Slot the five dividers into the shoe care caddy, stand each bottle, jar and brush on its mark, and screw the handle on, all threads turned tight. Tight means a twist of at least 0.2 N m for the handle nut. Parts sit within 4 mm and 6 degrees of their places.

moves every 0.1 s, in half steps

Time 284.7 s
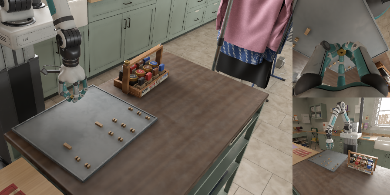C535 R444664487500600500565500576020t500483646i517495647m511516646r490515646l484495646e399522529

R572452598502446499500
R573456600503446501500
R574460602502444499500
R574464604502444499500
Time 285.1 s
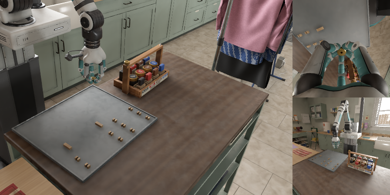C535 R460655509500600500529500596020t500483646i517495647m511516646r490515646l484495646e400518542

R574466604502444499500
R576470603502444499500
R576472603502444499500
R576474603502444499500
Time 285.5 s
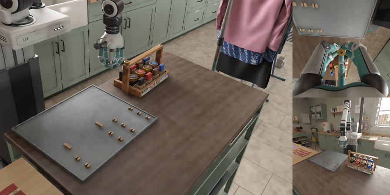C535 R477649532499600500487500599020t500483646i517495647m511516646r490515646l484495646e404518552

R576474603502442499500
R575478605502442499500
R577480605502444499500
R577482605502444499500
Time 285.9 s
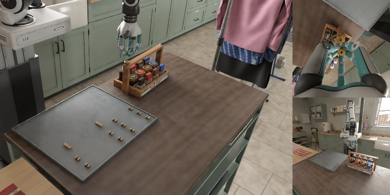C535 R494644555499600499447500585020t500483646i517495647m511516646r490515646l484495646e411520559

R577484605502442499500m493486492r508487492l514506492
R576488603502442499500
R574490604502444499500
R575494605502444499500
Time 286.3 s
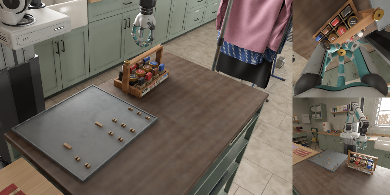C535 R509642575499600499419499559020t500483646i516494647m511515646r490515646l484495646e421528568

R575498605502444499500
R576504603502444499500
R573510600501446497500
R560520584501454497500
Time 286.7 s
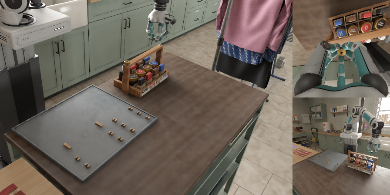C535 R526644598499600499402499520020t500483646i516494647m511515646r490515646l484495646e434541578

R545524564502464499500
R528524538502478499500
R513524521501488497500
R503516507501494497500
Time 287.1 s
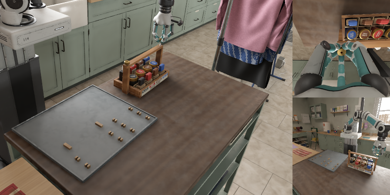C535 R533650609499600499400499500020t500483646i516494647m511515646r490515646l484495646e440552583

R499510503
hold
R497500499
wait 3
Ri485506491l514505492
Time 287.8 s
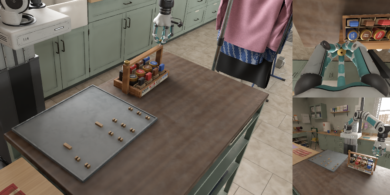C535 R533651609499600500400499499020t500483646i516494647m511515646r490515646l484495646e441553584

R495496498
hold
R495496498
hold
hold
